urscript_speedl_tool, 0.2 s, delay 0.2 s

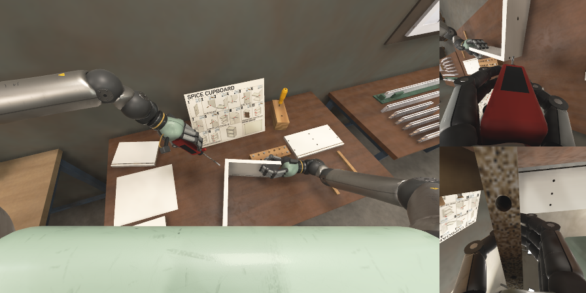R 200 660 317, -100 0 3, -3 -1 -100, 9, tips 0 -14 144, 23 12 147, 0 13 146, -23 13 146. L -99 499 325, 56 83 -1, -83 56 2, 35, tips 0 25 144, 23 -26 146, 0 -28 146, -23 12 137. Base. Head 0 57. Camera 775, 0 84 54, 100 0 0

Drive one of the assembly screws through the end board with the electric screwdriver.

speedl(in_tool([0.000, 0.003, 0.001, -0.01, -0.03, -0.03]), a=5) # right
rq_move(255) # right
set_thumb([0.000, 0.000, 0.000]) # right
set_index([0.000, 0.000, 0.000]) # right
set_middle([0.000, 0.000, 0.000]) # right
set_ring([0.000, 0.000, 0.000]) # right
speedl(in_tool([-0.040, -0.027, 0.004, 0.00, 0.09, 0.05]), a=5) # left
rq_move(213) # left
set_thumb([0.000, 0.000, 0.000]) # left
set_index([0.000, 0.000, 0.000]) # left
set_middle([0.000, 0.000, 0.000]) # left
set_ring([0.000, 0.000, 0.000]) # left
set_base([0.000, 0.000, 0.00])
set_head([0.00, 0.00])
